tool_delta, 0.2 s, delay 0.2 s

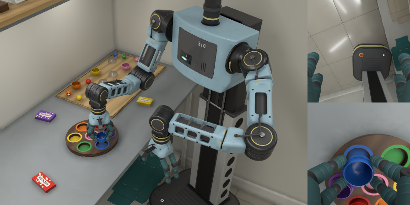R -205 980 1086, 0 100 0, -98 0 -21, 32, tips 19 -25 130, 19 24 130, -19 24 131, -19 -25 131. L 39 916 857, 0 100 0, -64 0 77, 112, tips 19 66 131, 19 -66 131, -19 -66 131, -19 66 131. Base. Camera 1051, 1 59 80, 100 -2 0

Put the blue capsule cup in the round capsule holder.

R501500531500500500485t500504499i500494498m500494498r500507498 L500500500500500500500
